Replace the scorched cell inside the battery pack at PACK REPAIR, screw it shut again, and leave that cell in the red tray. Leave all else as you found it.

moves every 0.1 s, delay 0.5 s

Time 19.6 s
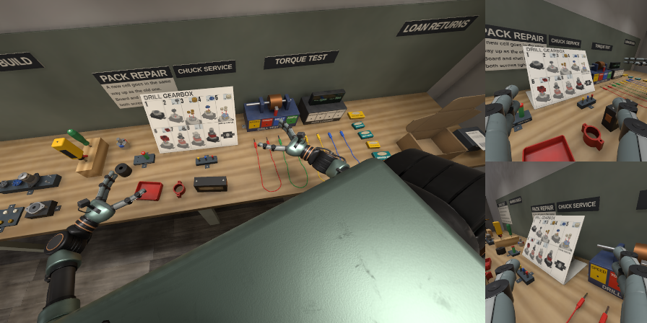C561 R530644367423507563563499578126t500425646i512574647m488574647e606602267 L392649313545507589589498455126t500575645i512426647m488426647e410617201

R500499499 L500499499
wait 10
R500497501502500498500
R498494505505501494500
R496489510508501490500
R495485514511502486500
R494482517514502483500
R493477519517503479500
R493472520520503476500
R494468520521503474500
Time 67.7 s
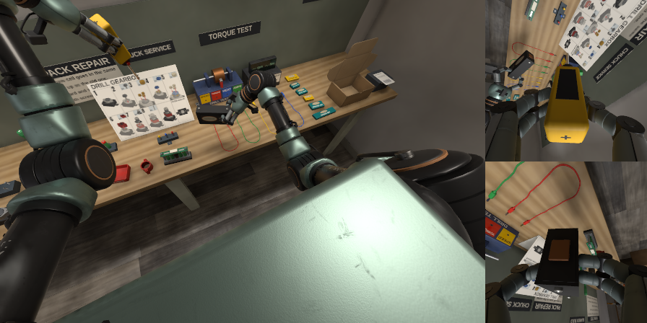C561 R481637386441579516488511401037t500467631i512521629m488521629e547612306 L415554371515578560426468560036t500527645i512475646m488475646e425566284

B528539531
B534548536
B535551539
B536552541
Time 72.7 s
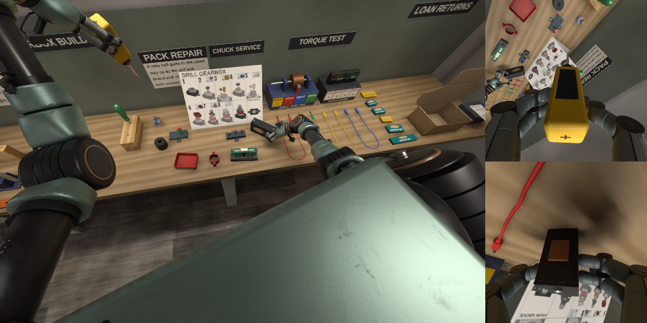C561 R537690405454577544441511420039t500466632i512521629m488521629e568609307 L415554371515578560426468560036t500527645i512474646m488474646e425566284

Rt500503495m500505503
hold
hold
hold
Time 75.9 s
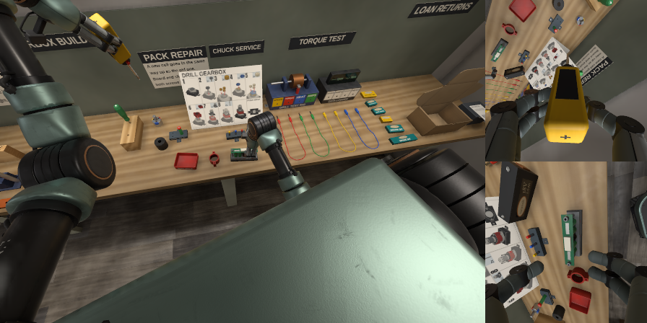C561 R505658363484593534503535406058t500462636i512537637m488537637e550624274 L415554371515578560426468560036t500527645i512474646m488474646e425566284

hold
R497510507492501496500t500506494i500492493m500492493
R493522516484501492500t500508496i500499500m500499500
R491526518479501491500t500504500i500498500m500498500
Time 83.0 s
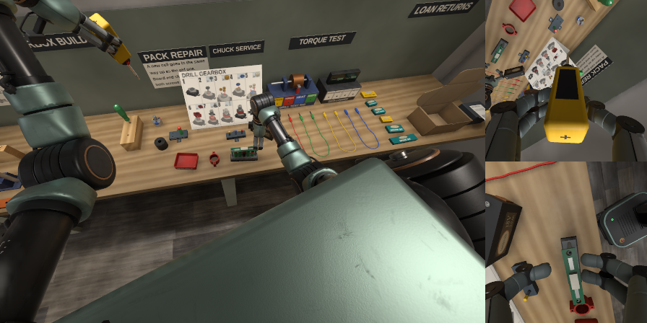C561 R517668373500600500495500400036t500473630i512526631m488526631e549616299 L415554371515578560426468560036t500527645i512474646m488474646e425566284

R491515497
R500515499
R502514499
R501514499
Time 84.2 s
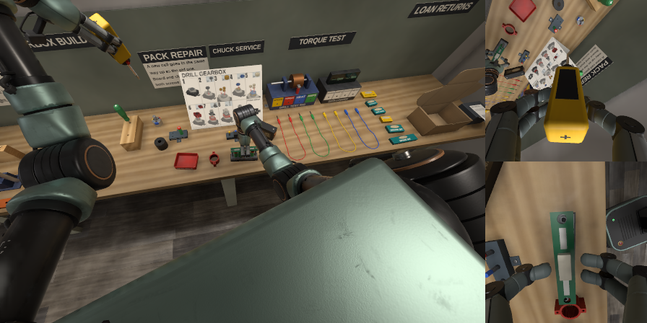C561 R502680370501600500509500400036t500473630i512526631m488526631e536615298 L415554371515578560426468560036t500527645i512474646m488474646e425566284

R501498499
hold
hold
Rt500504499i500498500m500498500
Rt500507499i500495500m500495500
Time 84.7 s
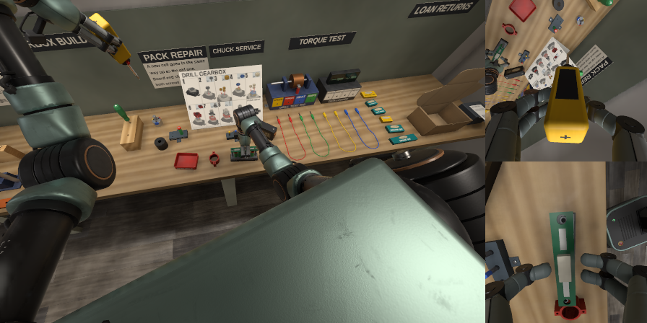C561 R502680370501600500509500400036t500473630i512526631m488526631e536615298 L415554371515578560426468560036t500527645i512474646m488474646e425566284

hold
Ri500495500m500495500
Ri500495500m500495500
Ri500495500m500495500
Rt500502500i500495500m500495500
Rt500503500i500495500m500495500
Rt500503500i500495500m500495500
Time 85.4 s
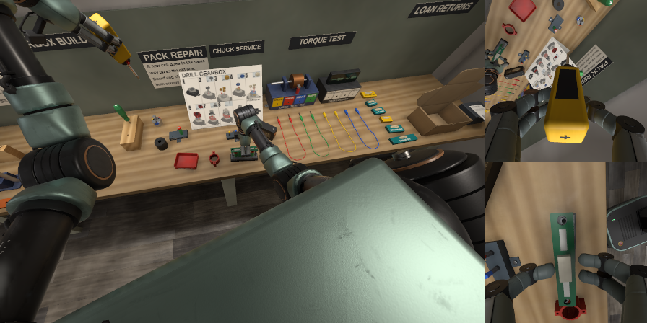C561 R502680370501600500509500400027t500478629i512522631m488522631e536615298 L415554371515578561426468560036t500527645i512474646m488474646e425566284

Rt500504500i500495500m500495500
Rt500504500i500495500m500495500
Rt500504500i500495500m500495500
Rt500504500i500495500m500495500
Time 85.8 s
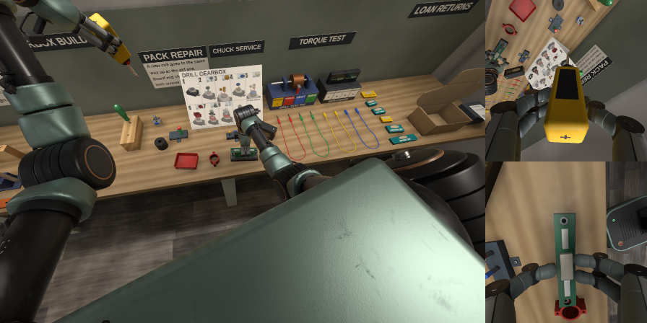C561 R502680370501600500509500400021t500480629i512517631m488517631e536615298 L415554371515578560426468560036t500527645i512474646m488474646e425566284

Rt500504500i500495500m500495500
Rt500504500i500496500m500496500
Rt500504500i500497500m500497500
Rt500505500
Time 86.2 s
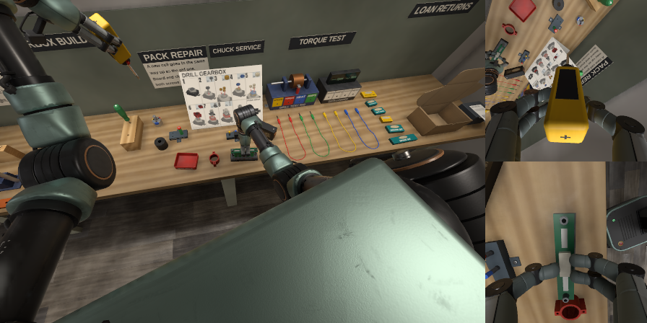C561 R502680370501600500509500400012t500484629i512512631m488512631e536615298 L415554371515578560426468560036t500527645i512474646m488474646e425566284

Rt500505500
Rt500501499i500498499m500499499
Rt500502498i500497498m500497498
Rt500504496i500495497m500495497
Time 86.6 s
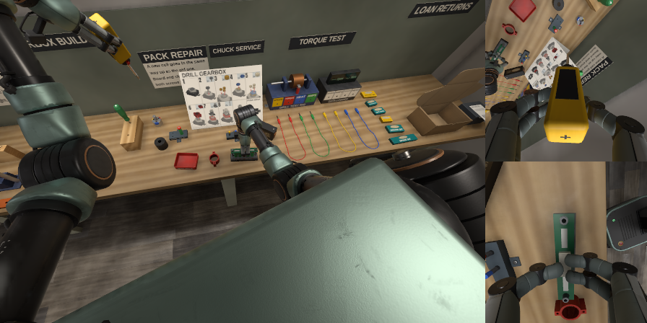C561 R502680370501600500509500400001t500488629i512506631m488506631e536615298 L415554371515578560426468560036t500527645i512474646m488474646e425566284

Rt500505496
Rt500501498i500500499m500500499
Rt500491502i500511501m500511501
Rt500482502i500517501m500517501
Rt500481503i500521501m500521501
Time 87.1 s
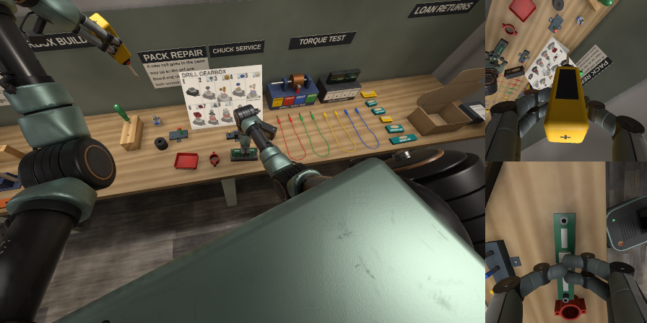C561 R502680370501600500509500400000t500493628i512503630m488503630e536615298 L415554371515578560426468560036t500527645i512474646m488474646e425566284

Rt500486502i500516501m500516501
hold
Rt500497500
hold
Rt500500499
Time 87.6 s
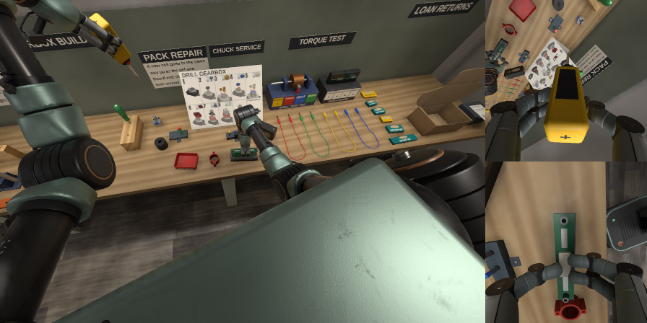C561 R502680370501600500509500400013t500483629i512513630m488513630e536615298 L415554371515578560426468560036t500527645i512474646m488474646e425566284

hold
hold
hold
R500501498500501500500
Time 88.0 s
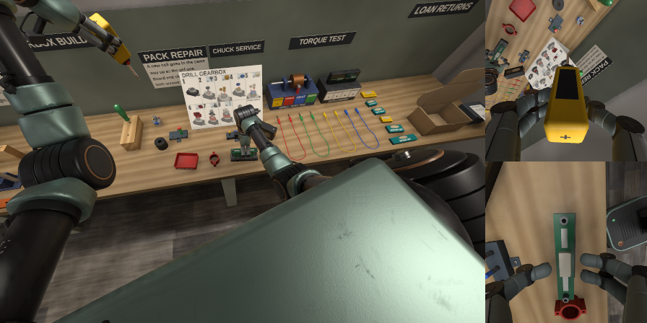C561 R502680370501600500509500400036t500473630i512525631m488525631e536615298 L415554371515578560426468560036t500527645i512474646m488474646e425566284

R500504498500502500500
R500505499500502500500
R500505499500502500500
R500503499500502500500
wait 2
Rt500502500i500498500m500498500
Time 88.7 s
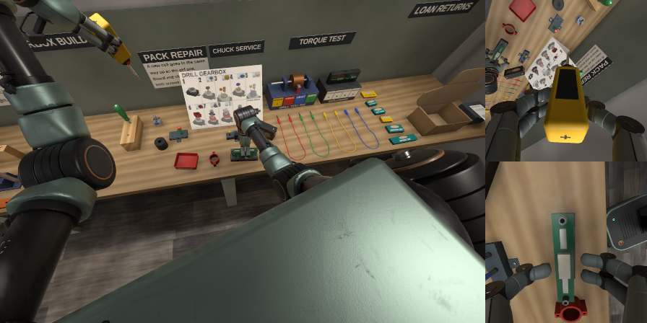C561 R502682370501600500507500400036t500473630i512526631m488526631e536615298 L415554371515578561426468560036t500527645i512474646m488474646e425566284

Rt500505500i500495500m500495500
Rt500505500i500495500
R500498499t500504500i500495500m500495500
Ri500495500m500495500
Rt500502500i500495500m500495500
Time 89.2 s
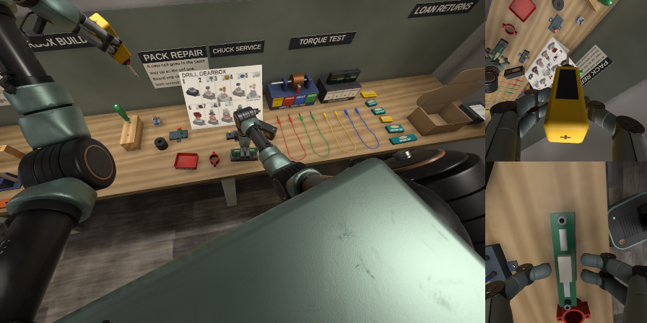C561 R502683370501600500505500400036t500473630i512526631m488526631e536615298 L415554371515578560426468560036t500527645i512474646m488474646e425566284

Rt500503500i500495500m500495500
Rt500504500i500495500m500495500
Rt500501500i500498500m500495500
Rt500501498i500498499m500498499
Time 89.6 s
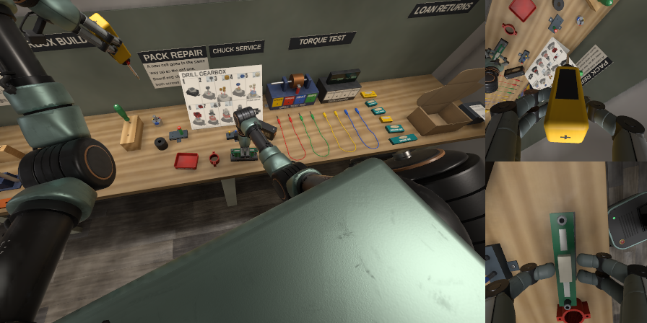C561 R502683370501600500505500400025t500478630i512520631m488520631e536615298 L415554371515578561426468560036t500527645i512474646m488474646e425566284

Rt500504496i500496497m500497497
Rt500507496i500495497m500495497
hold
Rt500508497i500494498m500494498
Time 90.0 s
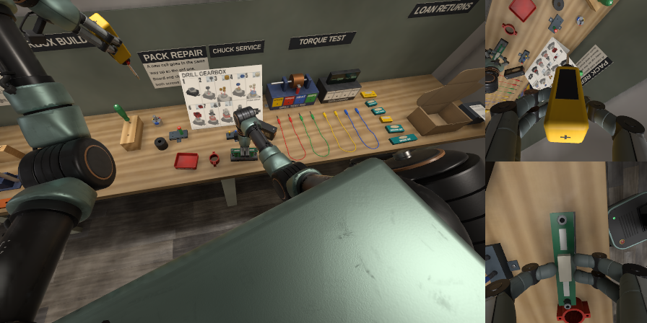C561 R502683370501600500505500400020t500480631i512516631m488516631e536615298 L415554371515578561426468560036t500527645i512474646m488474646e425566284

Rm500494497
hold
hold
hold
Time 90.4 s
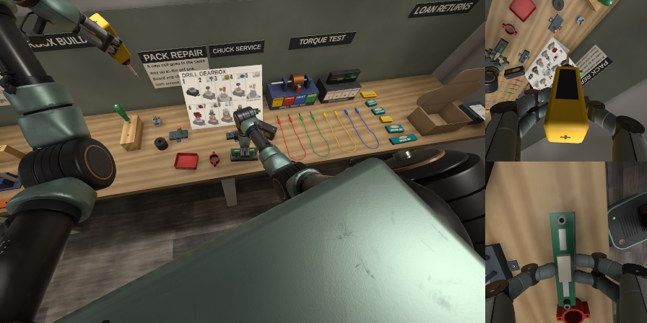C561 R502683370501600500505500400020t500479630i512516631m488516631e536615298 L415554371515578560426468560036t500527645i512474646m488474646e425566284

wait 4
R501493499
R501488499
R501483498
R502480498
R508477498500502500500
R517477498500505500500
R532481499500508500500
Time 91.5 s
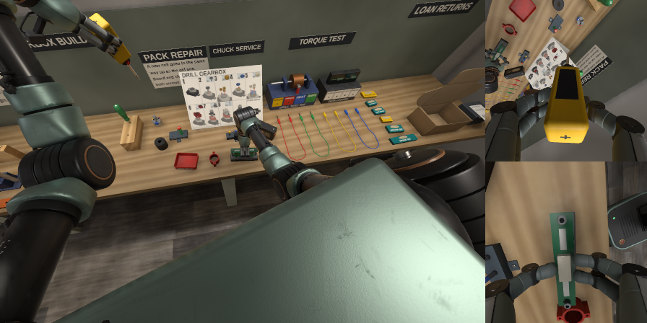C561 R502682370501600500505500400020t500480630i512516631m488516631e536615298 L415554371515578560426468560036t500527645i512474646m488474646e425566284

R546486500500510500500
R553492502500510500500
R555497503500511500500
R552506504500512500500
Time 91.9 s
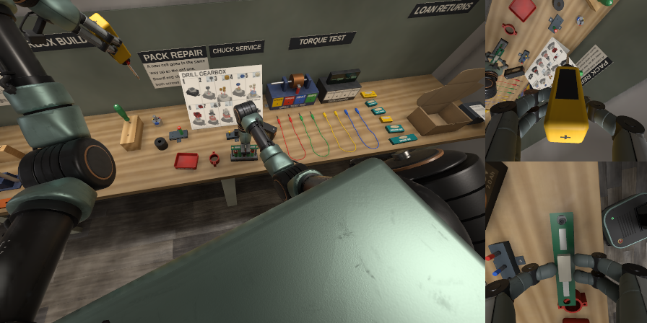C561 R503674370501600500504500400020t500480630i512516631m488516631e537615298 L415554371515578560426468560036t500527645i512474646m488474646e425566284

R548515506500512500500
R535528508500511500500
R523538508500510499500
R507536506500508499500
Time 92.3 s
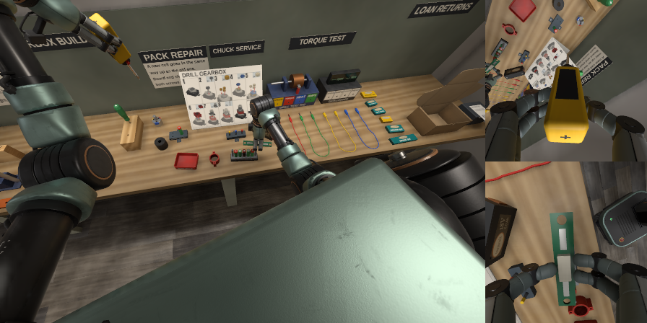C561 R520669371501600500491500400020t500480630i512516631m488516631e552617297 L415554371515578561426468560036t500527645i512474646m488474646e425566284

R498530504500505500500
R496515501501502500500
hold
R500498498
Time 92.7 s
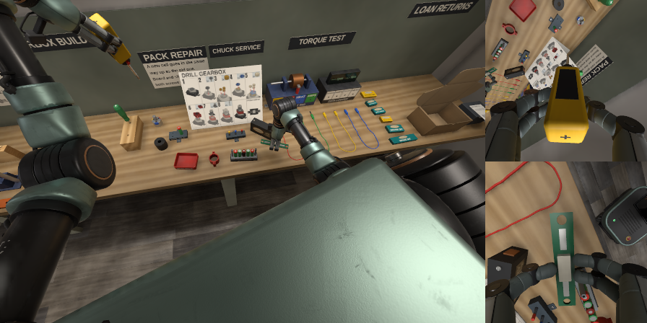C561 R539676374500600500474500403020t500480630i512516631m488516631e566614299 L415554371515578560426468560036t500527645i512474646m488474646e425566284

hold
R500500499
R500509499500500499500
R499518499
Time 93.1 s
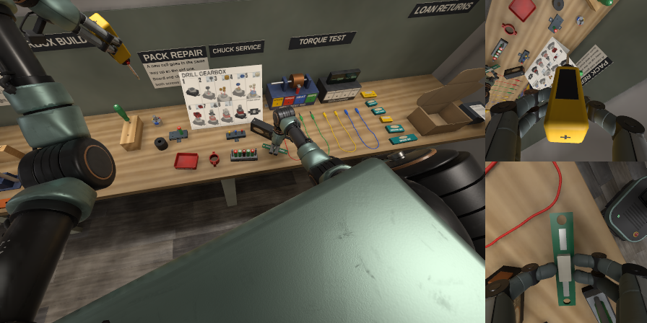C561 R541688376501600499466499406020t500480630i512516631m488516631e563614301 L415554371515578560426468560036t500527645i512474646m488474646e425566284

R499520498501500499500
R500516498
R500512498
R500509498
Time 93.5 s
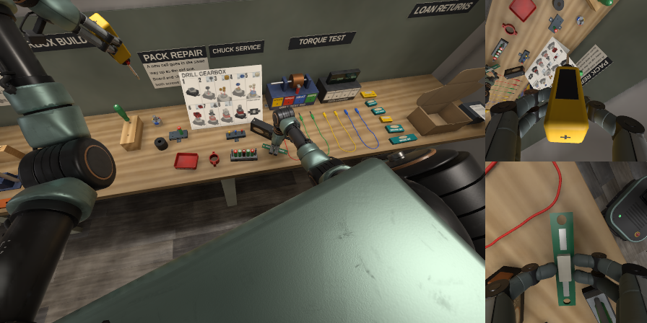C561 R541689376501600500466500406020t500480630i512516631m488516631e562614301 L415554371515578561426468560036t500527645i512474646m488474646e425566284

R500505498
hold
hold
hold
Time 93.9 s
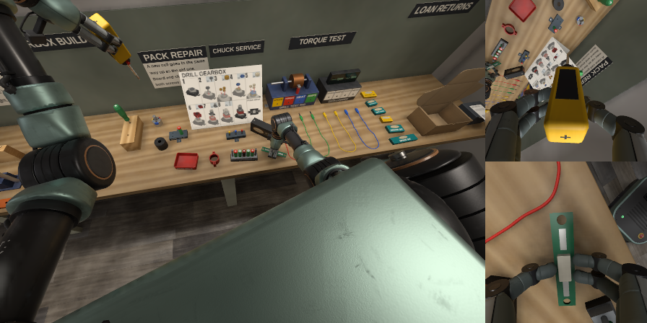C561 R541697376502600500466501406020t500480630i512516631m488516631e559614302 L415554371515578560426468560036t500527645i512474646m488474646e425566284

Rt500504498i500497498m500497498
Rt500499500i500499500m500499500
Rt500498500i500502500m500502500
Rt500497500i500503500m500503500
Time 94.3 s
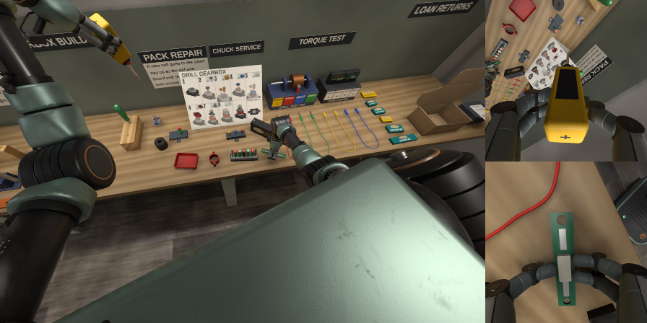C561 R541700376502600500466501406020t500480630i512516631m488516631e558613303 L415554371515578561426468560036t500527645i512474646m488474646e425566284

Rt500495500i500507500m500507500
Rt500495500i500508500m500508500
hold
hold
Rt500500499
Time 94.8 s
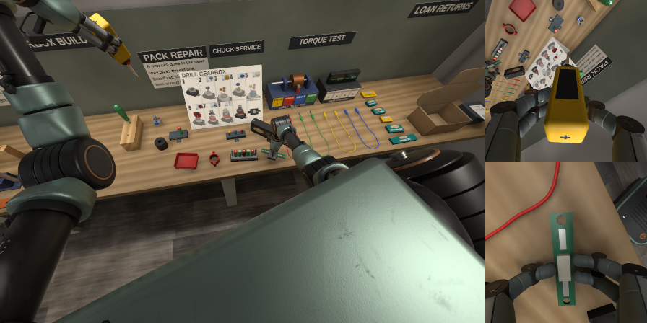C561 R541700376502600500466501406020t500479630i512516631m488516631e558613303 L415554371515578560426468560036t500527645i512474646m488474646e425566284

hold
hold
hold
hold
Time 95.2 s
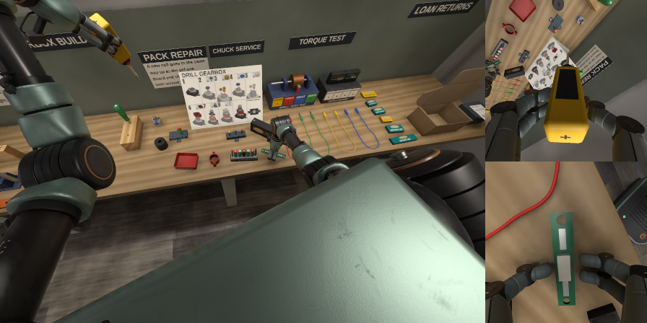C561 R541700376502600500466501406034t500474630i512524631m488524631e558613303 L415554371515578560426468560036t500527645i512474646m488474646e425566284

hold
R500495499
R500489499
R500481497
R500473496500499500500
R495467492502496501500
R488464483505491502500
R478464479507487502500
R468466483508485503500
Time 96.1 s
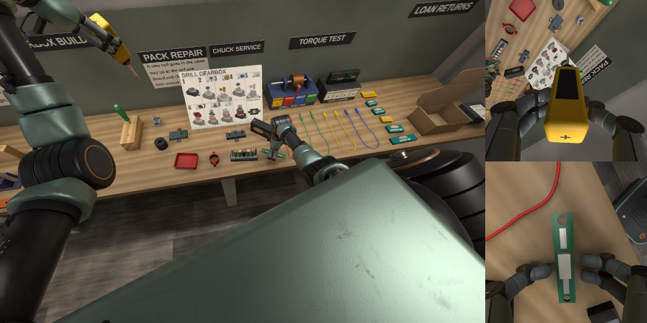C561 R541698376502600500466501406034t500474629i512525631m488525631e559613302 L415554371515578560426468560036t500527645i512474646m488474646e425566284

R459469488509486503500
R456473492510488503500
R455475494510489503500
R455476494510490504500
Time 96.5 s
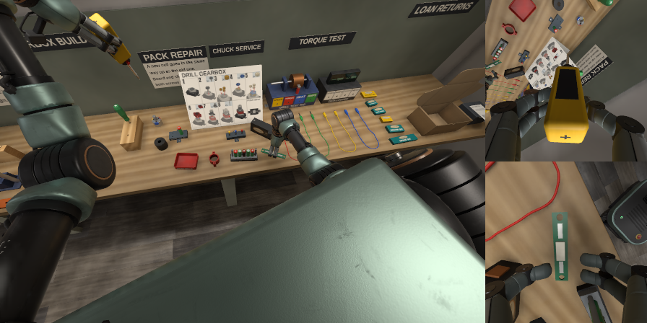C561 R539686373501600504472504404034t500474629i512525631m488525631e564616295 L415554371515578560426468560036t500527645i512474646m488474646e425566284

R461481492508493504500
R469485490507495503500
R480490491505497502500
R491495495503498501500
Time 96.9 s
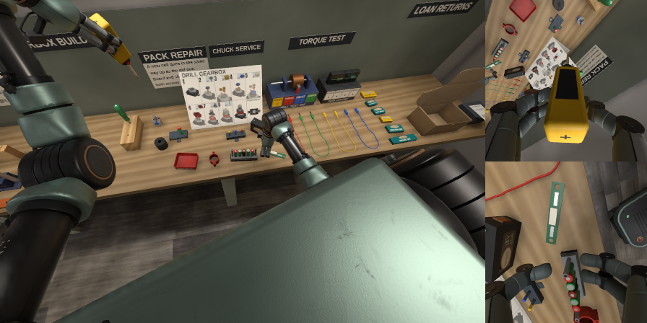C561 R523673369495598517491516402034t500474629i512525631m488525631e560620287 L415554371515578560426468560036t500527645i512474646m488474646e425566284

hold
hold
hold
hold
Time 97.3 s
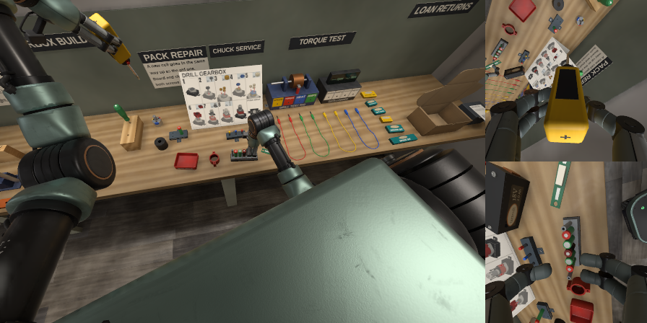C561 R507665366488595528501528404034t500474629i512525631m488525631e549623279 L415554371515578560426468560036t500527645i512474646m488474646e425566284

R497509505492500496500t500501500i500499499m500499499
R495518512484500493500
R493521514481500491500m500499500
R495522511481500491500
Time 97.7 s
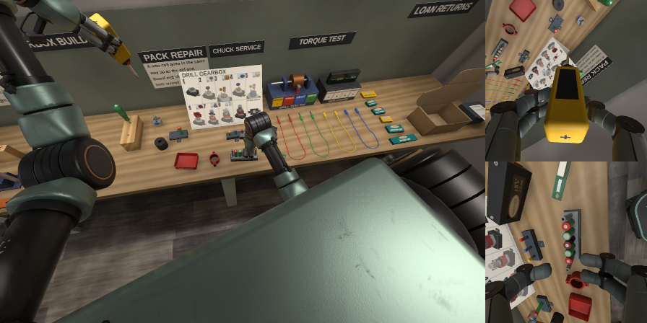C561 R504664365487595530503530405034t500474629i512525631m488525631e547623278 L415554371515578561426468560036t500527645i512474646m488474646e425566284

R497521505488500494500
R500519500495500498500
R501519496499500500500
R501517497
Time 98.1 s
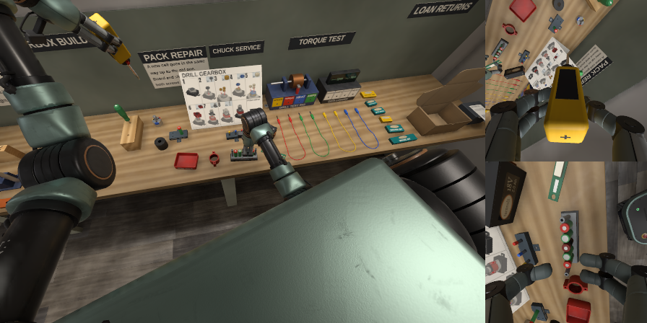C561 R503668368491598519504520402033t500474629i512524631m488524630e543621286 L415554371515578561426468560036t500527645i512474646m488474646e425566285

R500516498
R500514500
R500508500
hold
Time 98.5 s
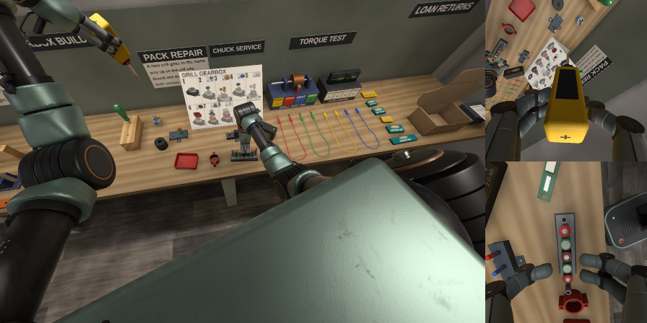C561 R502678370500600500505500400033t500475629i512524630m488524631e537615297 L415554371515578560426468560036t500527645i512474646m488474646e426566283

hold
hold
hold
hold
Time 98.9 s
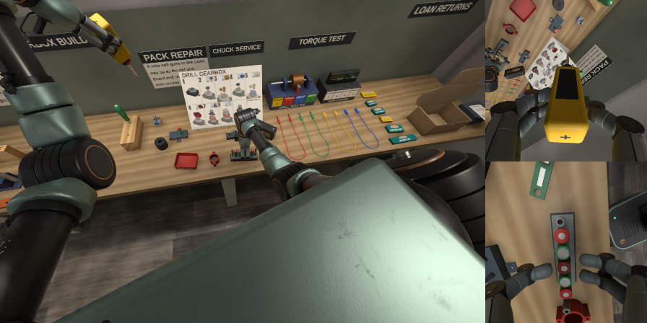C561 R502685370500600500505500400033t500475629i512524630m488524631e536615299 L415554371515578561426468560036t500527645i512474646m488474646e425566284

Rt500504500i500495500m500495499
R500499499m500495499
Rt500504500m500495500
Rt500503500i500495500m500495500
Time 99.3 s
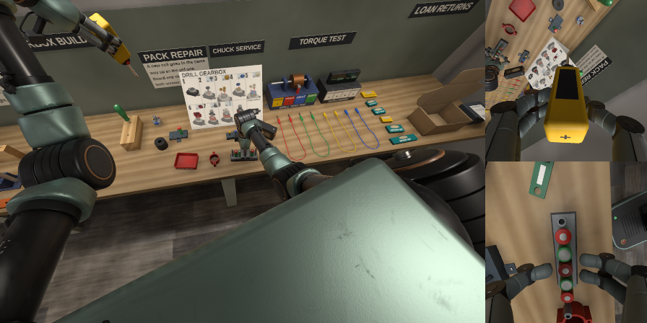C561 R502686370500600500505500400033t500475629i512524630m488524631e536615298 L415554371515578561426468560036t500527645i512474646m488474646e425566284

Rt500503500i500495500m500496500
Rm500495500
Rt500503500i500495500m500495500
Rt500504500i500495500m500495500
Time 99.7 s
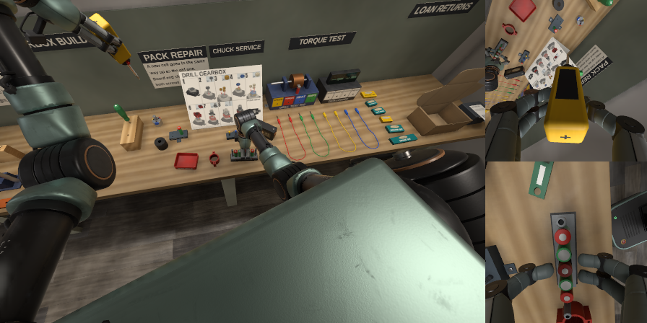C561 R502686370500600500505500400029t500476629i512522630m488522631e536615298 L415554371515578560426468560036t500527645i512474646m488474646e425566284

Rt500504500m500495500
Rt500504500i500495500m500495500
Rt500499500i500495500m500501500
Ri500495500
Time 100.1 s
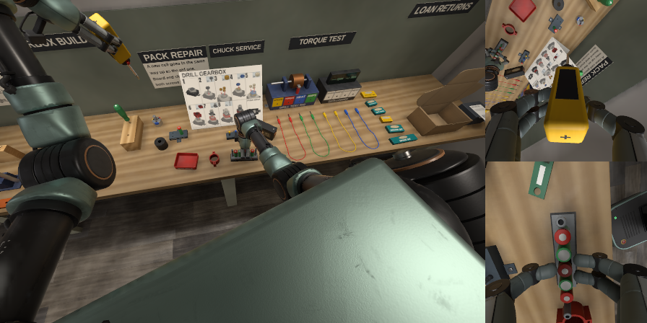C561 R502686370500600500505500400019t500480629i512516630m488516630e536615298 L415554371515578561426468560036t500527645i512474646m488474646e425566284

Rt500501499i500501500m500498499
Rt500505498i500500499m500496498
Rt500507497i500498498m500494498
Rt500508496i500496497m500494497
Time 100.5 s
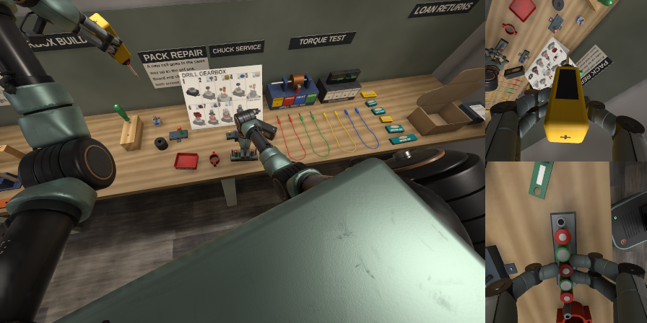C561 R502686370500600500505500400012t500483630i512511630m488512631e536615298 L415554371515578560426468560036t500527645i512474646m488474646e425566284

R500495499t500505498i500497499m500495498
R501488499t500504498i500498499
R501482499m500494497
R501479498
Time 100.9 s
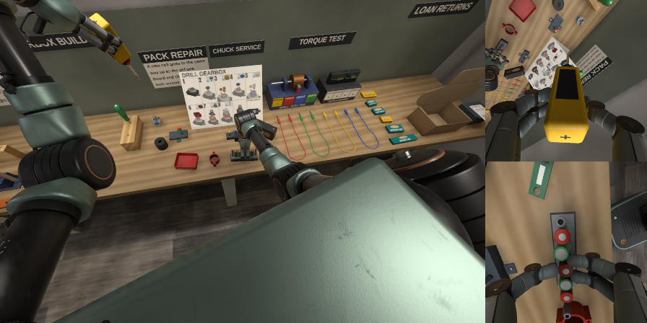C561 R502686370500600500505500400011t500483630i512509631m488512631e536615298 L415554371515578561426468560036t500527645i512474646m488474646e425566284

R500473499m500493497
R500464499t500505497i500497498
R500459498m500492496
R500461495
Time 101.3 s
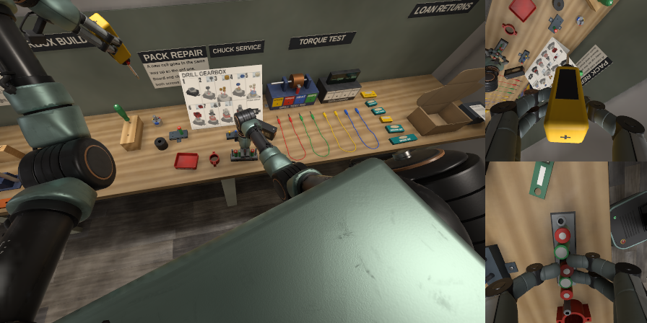C561 R502684370500600500505500400009t500485629i512509630m488513631e536615298 L415554371515578560426468560036t500527645i512474646m488474646e425566284

R501471487502499502500
R503485474505499504500
R505497460508498506500
R508502450510498508500
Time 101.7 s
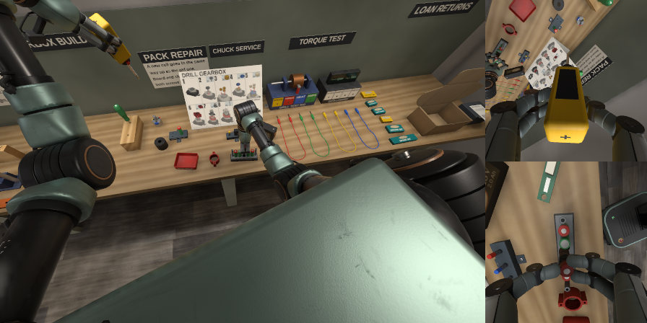C561 R502673370500600500505500400009t500485629i512509630m488512631e537615297 L415554371515578560426468560036t500527645i512474646m488474646e425566284

R510501447510499508500
R512498447510500508500
R511494456509500507500
R511492464507500506500
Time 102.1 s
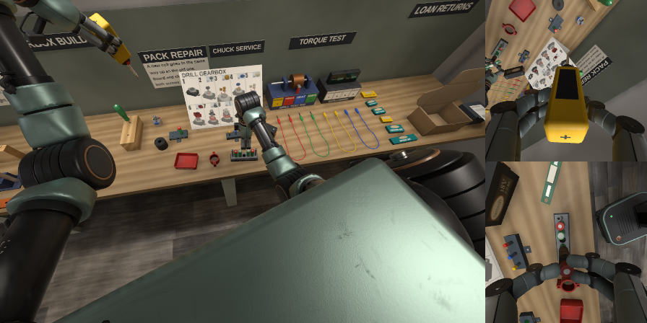C561 R502661365497600504506504400009t500485629i512509630m488512631e539618292 L415554371515578560426468560036t500527645i512474646m488474646e425566284

R507493477505500504500
R503496489
R501499497
hold
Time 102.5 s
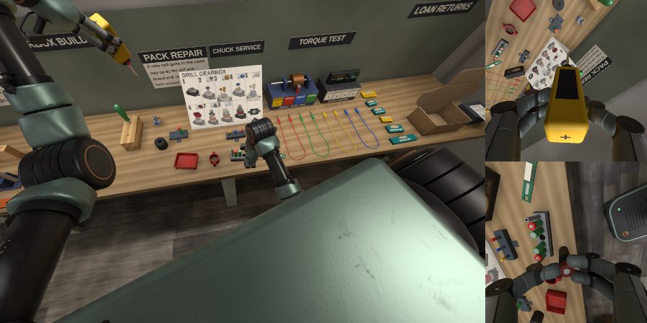C561 R506661345486597518506519402009t500485629i512509630m488512631e548625265 L415554371515578561426468560036t500527645i512474646m488474646e425566284

Rt500505498i500497499m500492495
hold
B501500501
B505499508
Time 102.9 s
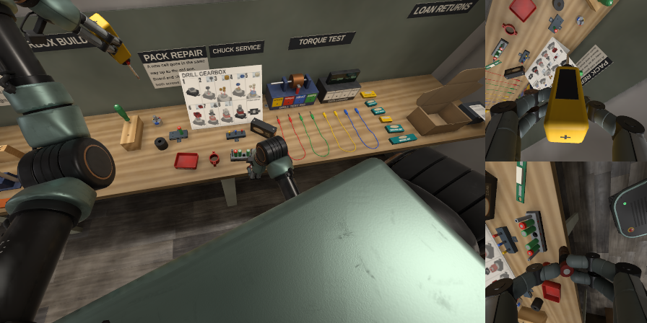C561 R509659335480594526505528404009t500485629i512509630m488512631e553624250 L415554371515578561426468560036t500527645i512474646m488474646e425566285

B514498522
B524498538
B533498552
B539497561
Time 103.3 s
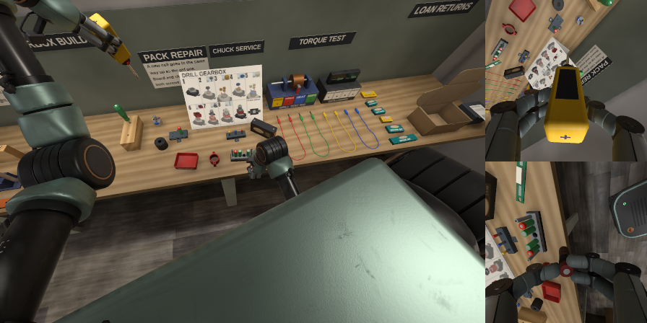C561 R509659335480595526505527404009t500485629i512508630m488512631e554624250 L415554371515578560426468560036t500527645i512474646m488474646e425566284

B545497569
B547497573
Ri500498499m500491494 B546497572
B543497569
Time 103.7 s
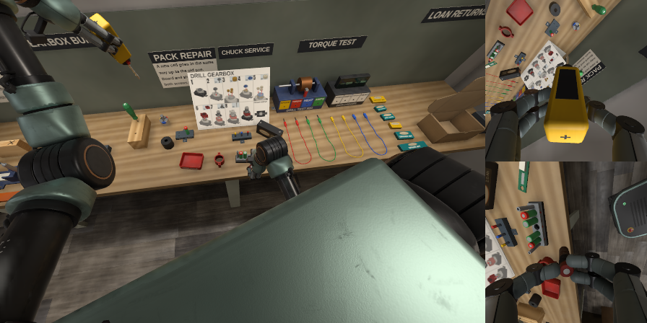C560 R508659336480594526505528404009t500485629i512508630m488512631e551624255 L415553372515578561427468560036t500527645i512474646m488474646e422566286

B538498561
B531498549
B523498537
B513499521
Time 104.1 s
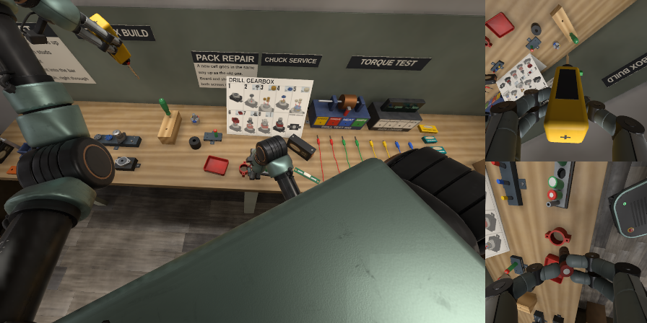C561 R509660335480595525505527404009t500485629i512508630m488512631e554624249 L414555371515578560426468560036t500527645i512474646m488474646e425566283

hold
hold
hold
hold
